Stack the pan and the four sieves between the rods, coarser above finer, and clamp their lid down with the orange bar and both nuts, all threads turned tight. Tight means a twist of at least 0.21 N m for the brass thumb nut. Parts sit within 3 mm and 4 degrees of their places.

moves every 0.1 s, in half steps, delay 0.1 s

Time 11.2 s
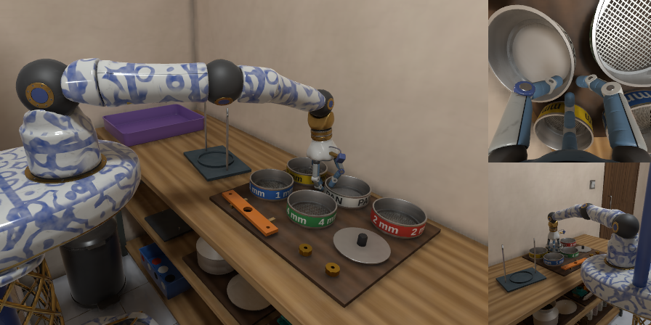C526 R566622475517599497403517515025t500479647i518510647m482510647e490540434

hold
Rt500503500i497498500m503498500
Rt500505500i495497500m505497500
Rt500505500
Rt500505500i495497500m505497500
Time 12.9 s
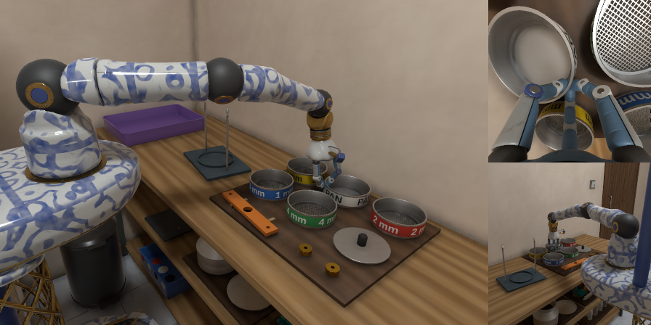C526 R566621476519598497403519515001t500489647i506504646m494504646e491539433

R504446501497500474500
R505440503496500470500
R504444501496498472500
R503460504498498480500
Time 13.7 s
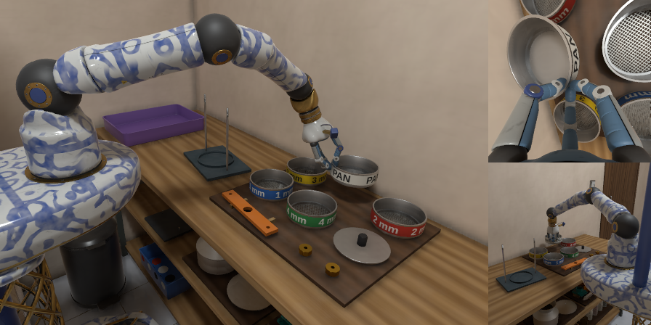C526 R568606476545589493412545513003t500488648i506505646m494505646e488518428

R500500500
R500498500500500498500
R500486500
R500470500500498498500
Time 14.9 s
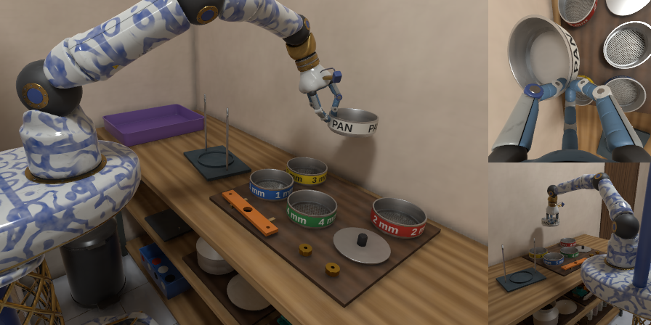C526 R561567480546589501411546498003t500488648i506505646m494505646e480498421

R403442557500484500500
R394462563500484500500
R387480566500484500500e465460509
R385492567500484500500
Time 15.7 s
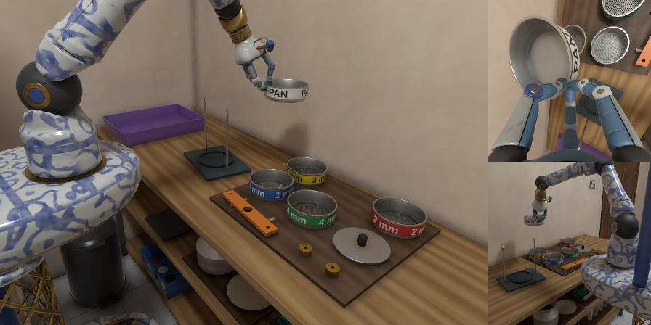C526 R514556507545588512415547476003t500488648i506505646m494505646e464479425

R387500566502482500500e480490533
R389500564500484500500
R394506561500486500500
R403512557500486500500
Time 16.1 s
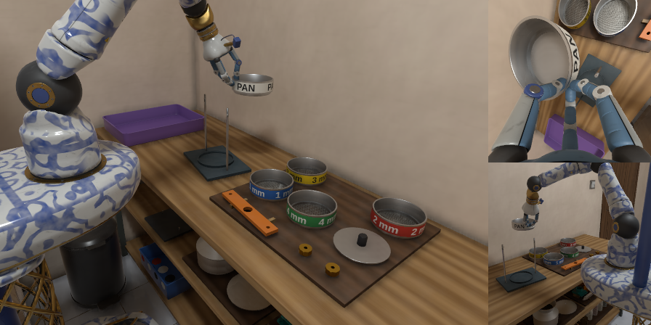C526 R490557521543588517418547466003t500488648i506505646m494505646e459476432

R421530545500486500500
R445552530502488500500
R469580517
R485600507e527540539
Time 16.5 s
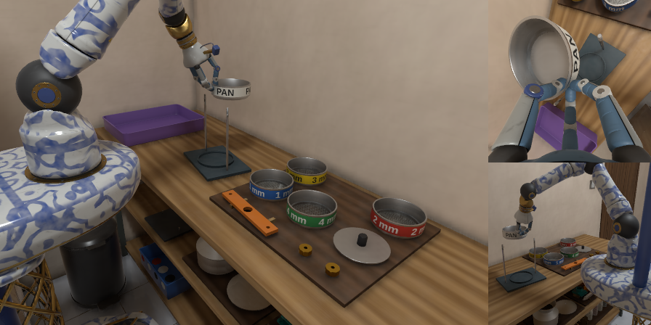C526 R474566530542588521422547459003t500488648i506505646m494505646e456477442

R495618503
R500626500
R500624498
R502616498
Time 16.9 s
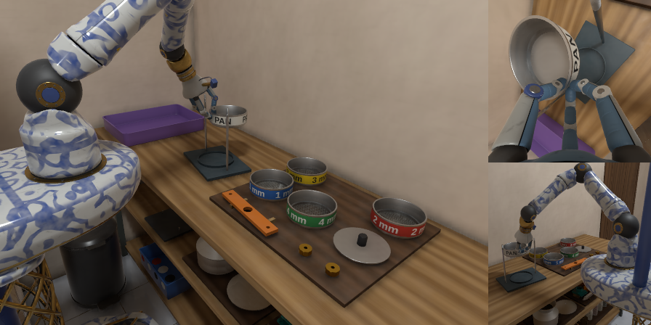C526 R473592531541589521421547459003t500488648i506505646m494505646e462488452

R502598498e522560536
R501576496e520552527
R502550498
R500528500500498498500
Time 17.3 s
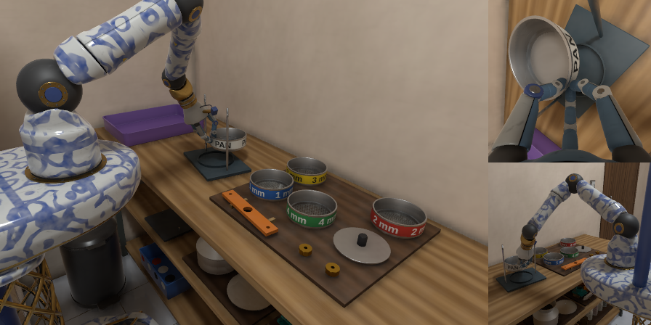C526 R473611531541589522421546459003t500488648i506505646m494505646e467500460

R500510498
hold
R500498500
hold
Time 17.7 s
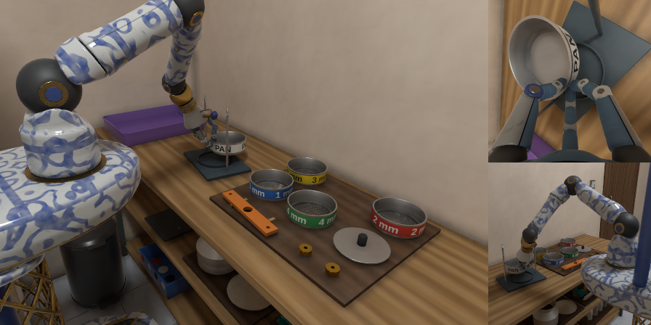C526 R473614530541589521422547459003t500488648i506505646m494505646e467503462

R498500498
R490502492502500500500
R479506488
R468512482502500500500
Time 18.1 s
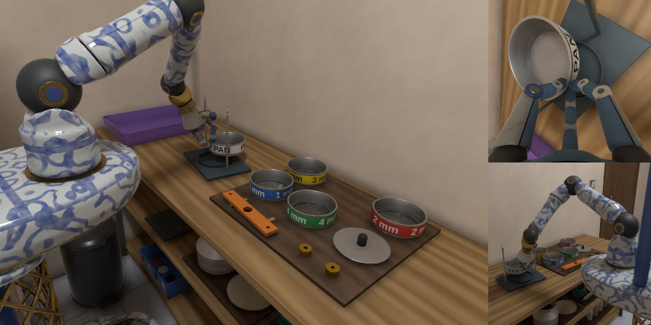C526 R472614530541588522422547459003t500488648i506505646m494505646e467503462

R460518476504500501500
R462520475
R469518480
R482516490
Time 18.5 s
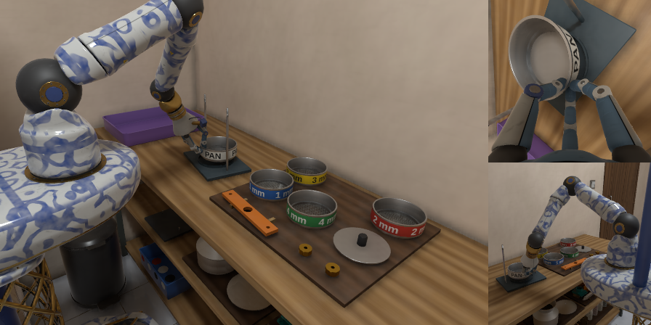C526 R464619525540588524421547460003t500488648i506505646m494505646e466503463

R495516497
R500514498
R500510500
R500504500
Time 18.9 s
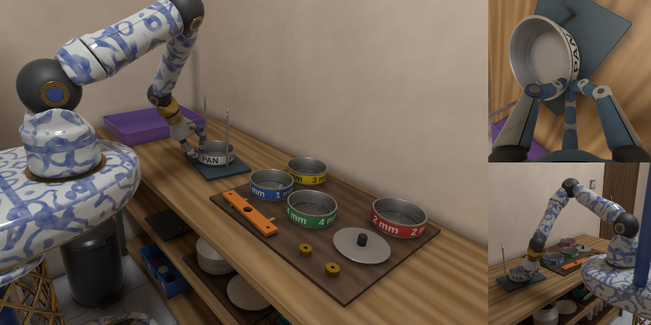C526 R463622524540588523421547460003t500488648i506505646m494505646e467506465

hold
hold
Rt500504498i496497498m504497498
Rt500501500i499500500m500499500
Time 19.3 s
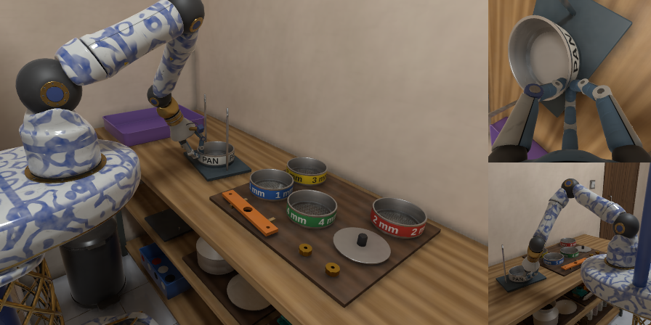C526 R463622524540588523421547460003t500488648i506505646m494505646e467506465

R500498500t500499500i501501500m499501500
Rt500498500i501501500m498501500
R500498500t500498499i502501499
R500496500t500497500i502501500m498502500
R500486500t500494499i508504500m492504500
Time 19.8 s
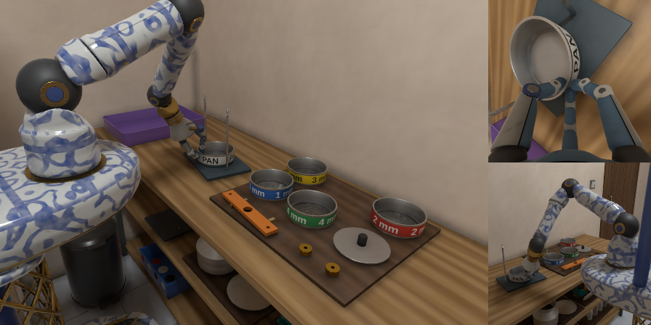C526 R463622524541588524421547460007t500485648i508506646m492506646e467506465

R500474500t500496499
R500454500m493502500
R500434500t500501499i503501500e490452469
R500410500t500495500i506503500m494503500e483438459
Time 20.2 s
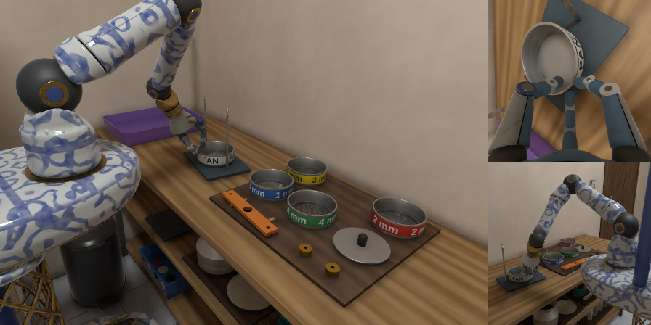C526 R463615524541588524422547460021t500481647i515509646m485509646e465501463

R500392500500502500500t500494500i506503500m494503500e475426450
R500382500e468424445
R502380500t500498500e466428442
R505382495500500502500e467436437
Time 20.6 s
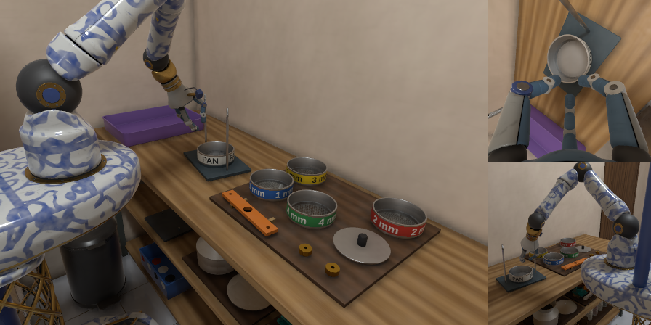C526 R463591524541588524422548460032t500475647i521512646m479512646e460487452

R510388490e468444435
R524408477500500500500e470452435
R537430462500498498500e474460432
R554452444501498496500e477466427
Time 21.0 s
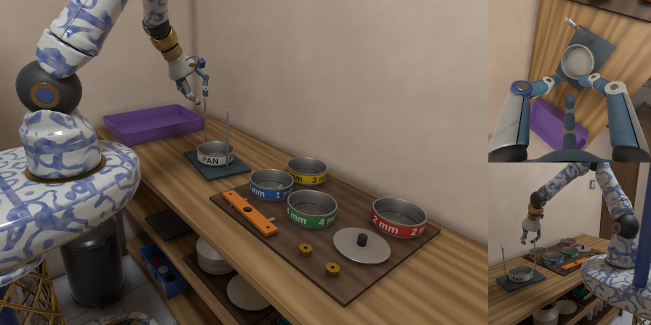C526 R466569520541588525422548460033t500475647i521512646m479512646e453474438

R567472429501498496500e476470423
R575494417501496496500e479478427
R580512412503496493500e484486434
R580530414503498493500
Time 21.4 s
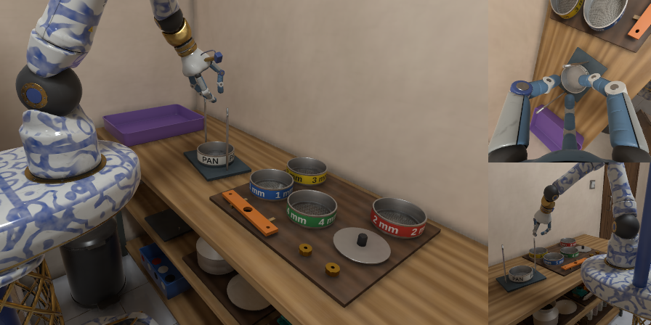C526 R481565504544586527425551458033t500475647i521512646m479512646e448467422

R577546417503498493500
R572562422501496494500e528516470
R563576430501496494500e557534468
R557590437503498495500e580558463
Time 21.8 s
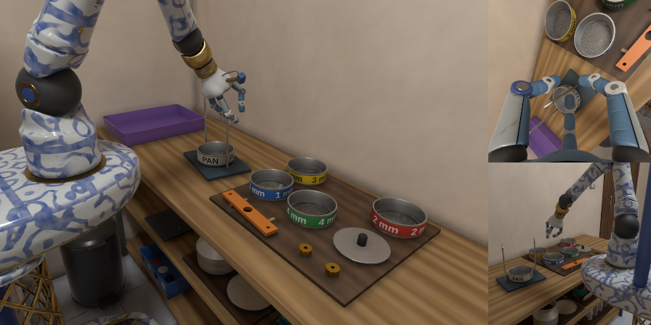C526 R497576487547584529428555457033t500475647i521512646m479512646e450468412

R550598445503498493500e595580454
R542600455501498494500e596594450
R533596463501498494500
R525580472501498496500
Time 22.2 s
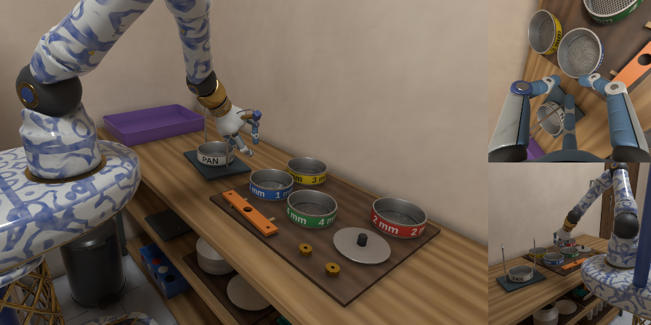C526 R508597476549582531431558457033t500475647i521512646m479512646e469484403

R518562480501498496500
R511540485
R509524492502500498500
R504510497
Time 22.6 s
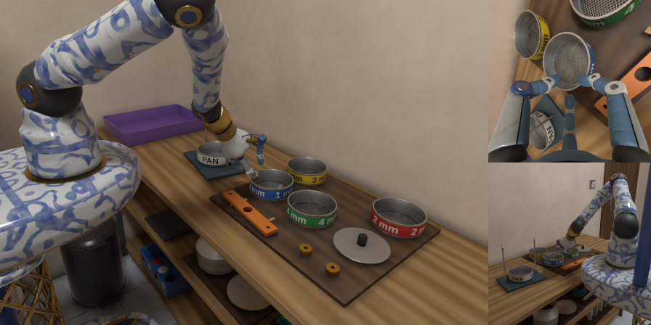C526 R511609472550580533433560456033t500475647i521512646m479512646e478498397

hold
hold
R500500500
R500502500
R498512498
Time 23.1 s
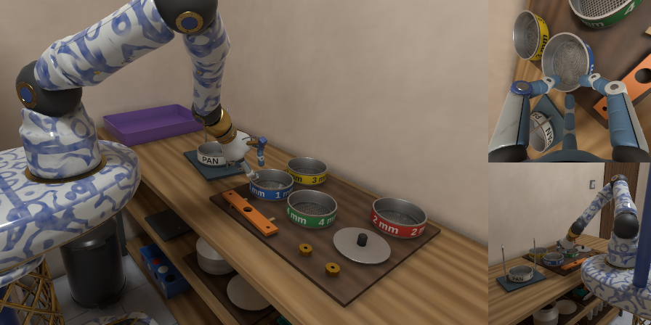C526 R512610471551580533433560457033t500475647i521512646m479512646e479500396

R497524496
R497536496498500500500
R496546499
R496546499
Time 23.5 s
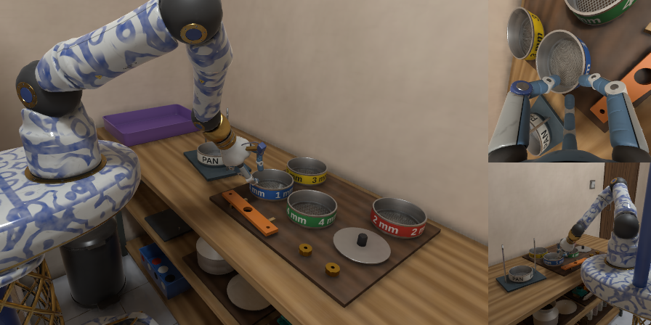C526 R511614471550580533433560456033t500475647i521512646m479512646e482505395

R498540498
R500530498
R500522500
R498512500
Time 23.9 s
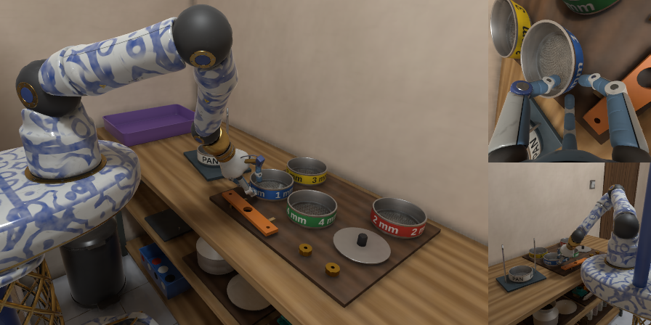C526 R511623471550580532433560456033t500475647i521512646m479512646e485514395

hold
hold
Rt500503500i498499500m502499500
Rt500505500i496498500m504498500
Rt500505500
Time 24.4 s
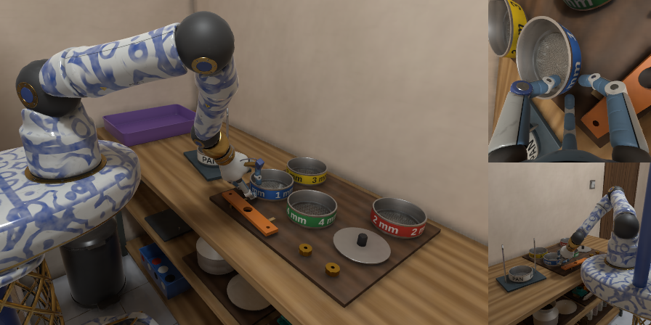C526 R511625471550580533433560456033t500476647i521512646m479512646e486516395

Rt500505500i496498500m504498500
Rt500505500i496497500m504498500
Rt500505500i496497500m504498500
Rt500505500i496497500m504498500
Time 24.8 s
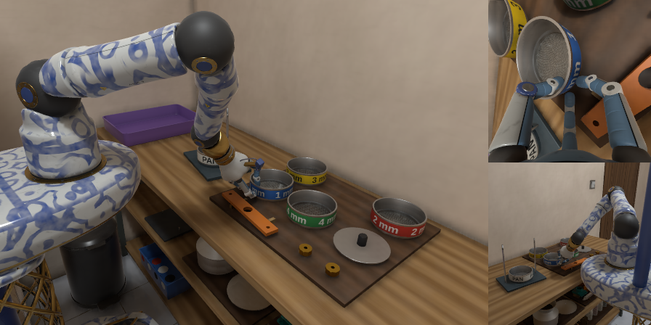C526 R511625471550580533433560456022t500482647i517510647m483510646e486516395

Rt500500499i496498500m504497500
R500500500t500499500i495498500m504497500
Ri500500499m504497500
Ri501500500m505497500
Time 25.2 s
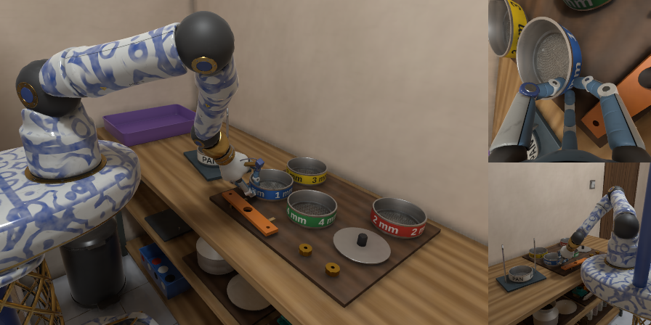C526 R511625471550580532433560456014t500484647i513507647m487507647e486516395

Rm505497500
Rm505497499
Rm506496499
Rt500504498i497498498m504497497
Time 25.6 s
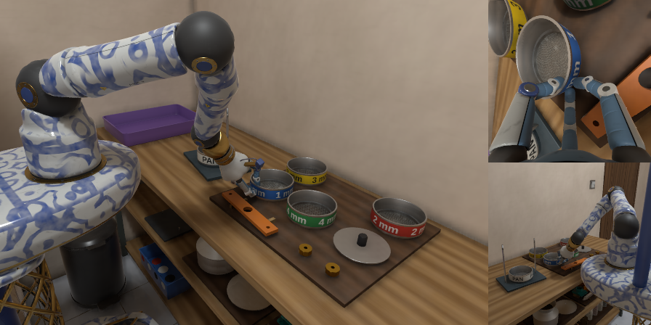C526 R511625471550580533433560456013t500482647i513507647m491506648e486516395

Rt500508497i492496496m507495495
R500498500t500509496i491495495m507494494
R500488500m505494496
R500476502i495497498
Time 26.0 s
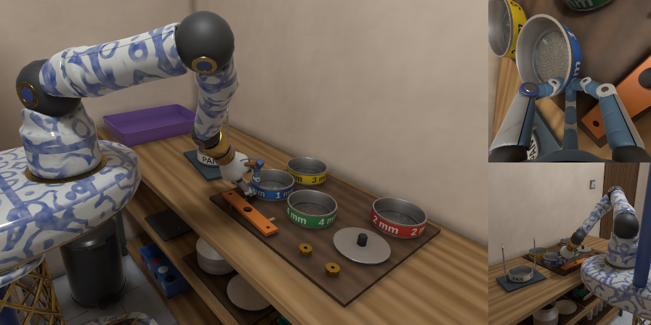C526 R511625471550580532433560456006t500484647i509506645m496505645e486516395

R499460504
R497444507m505495497
R497440507
R497444507
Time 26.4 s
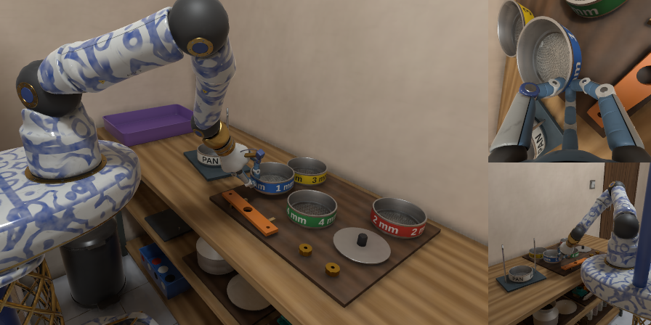C526 R511617471550580532433560456005t500484647i508505645m495505645e483507396

R499460504
R498476502
R500490500
hold
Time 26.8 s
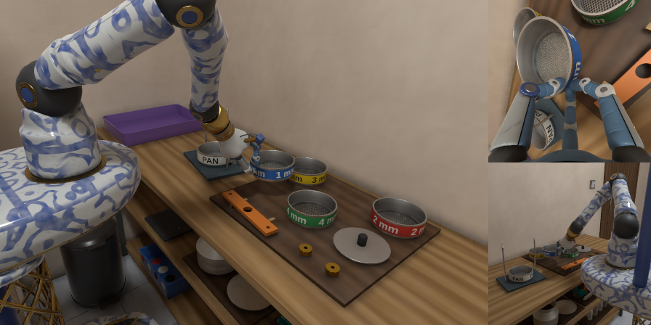C526 R510608472550580532433560456005t500484647i508505645m496505645e478498398

hold
R500486500
R500468500502502498500
R500444500502504500500
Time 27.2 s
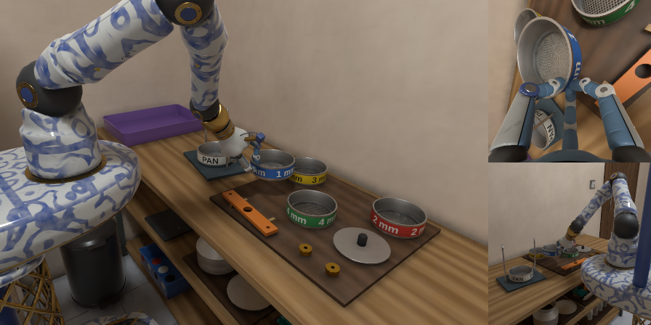C526 R510607472550580532433560456005t500484647i508505645m496505645e477497398

R500424502500504500500
R499400504500506500500e417404521
R493382507500508500500e388392533
R483374518500508502500e364392555
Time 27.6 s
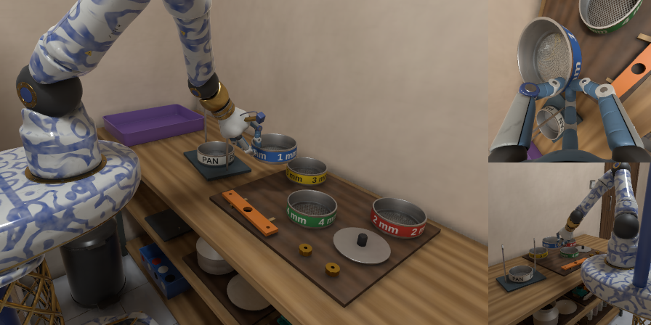C526 R510591473551580531431560458005t500484647i508505645m496505645e465481400

R470376535502510502500e356410562
R454390556502510500500e376440554
R439410572502508500500
R427436582500508502500
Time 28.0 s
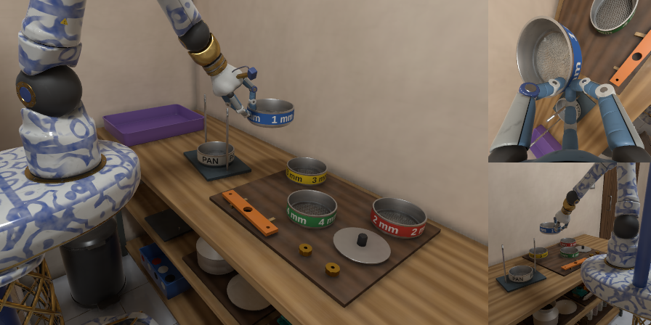C526 R503566479553580527428559464005t500484647i508505645m496505645e437462412

R419460592500508502500
R414478599500508502500
R412492600500508502500
R414500597500508500500
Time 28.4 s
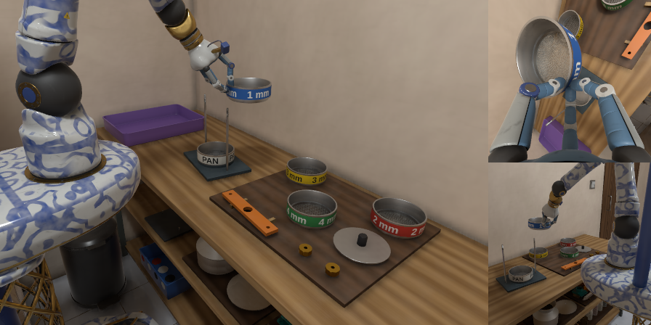C526 R486556498553581524425558468005t500484647i508505645m496505645e431460420

R415504595500508500500e554532575
R422512588502506500500e547538580
R435526573502504500500e533538581
R454548552500504500500
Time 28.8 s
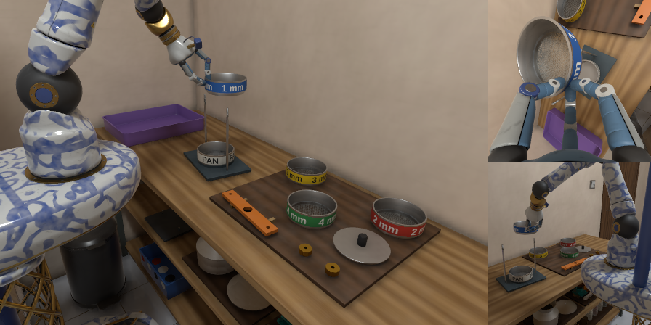C526 R468557518554581520423558473005t500484647i508505645m496505645e442467435

R468570535
R483596518502502500500
R493614506502500500500
R498620500e533562561
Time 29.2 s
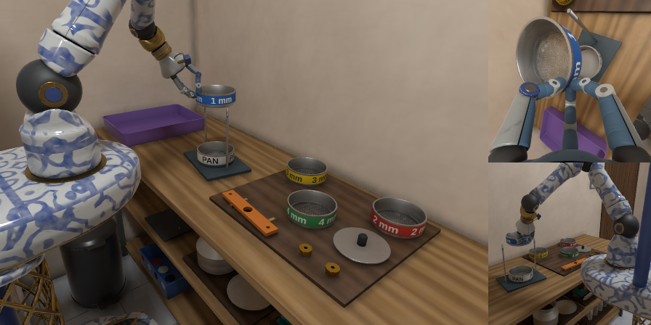C526 R461572527555582519422558475005t500484647i508505645m496505645e448476451

R500616498e532568557
R502598498
R500576498
R500548498
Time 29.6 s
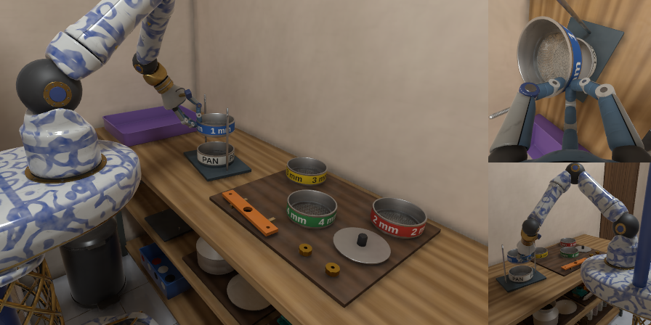C526 R461597527554582519422557475005t500484647i508505645m496505645e454490464

R500528498
R500512498
hold
hold
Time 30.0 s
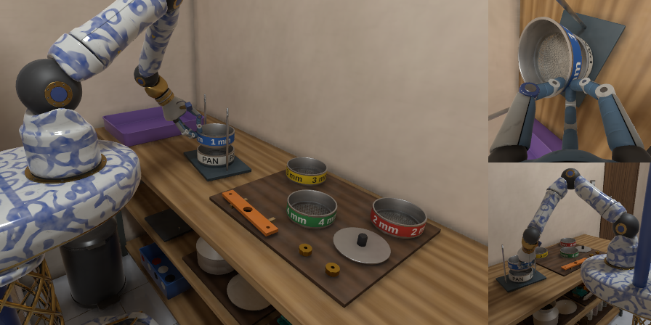C526 R461605527554582519422557475005t500484647i508505645m496505645e455495467

hold
hold
R500508500500500498500
R500520498
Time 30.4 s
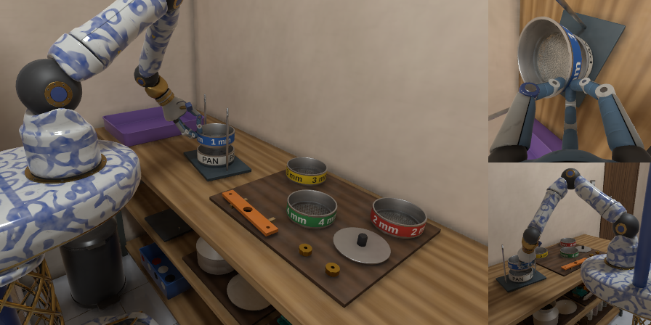C526 R461605527554582519422557475005t500484647i508505645m496505645e455495467

R498526498502500498500
R498526498
R500520500
R500516500
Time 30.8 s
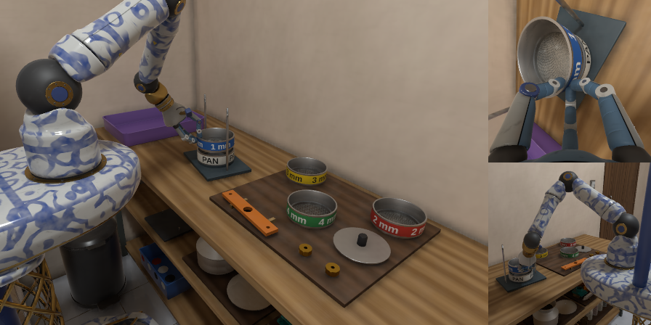C526 R461610527555581519422558476005t500484647i508505645m496505645e456498470

R500512498
R500508498
R500504500
hold
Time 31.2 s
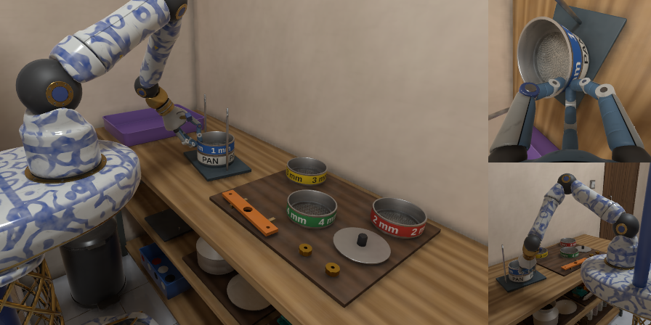C526 R461613527555581519422558476005t500484647i508505645m496505645e456501471

hold
hold
Rt500504498i498499498m502497498
Rt500501500i500499500m501500500
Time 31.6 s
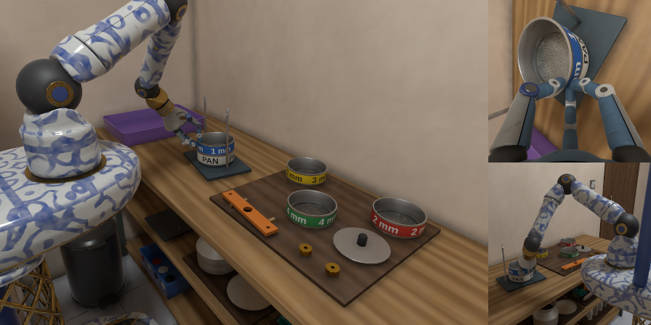C526 R461613527555581519422558476005t500484647i508505645m496505645e456501472

Rt500499500i501500500m499500500
R500496500t500498500i501501500m498501500
Rt500497500i502501500m498501500
R500496500t500497500i503502500m497502500
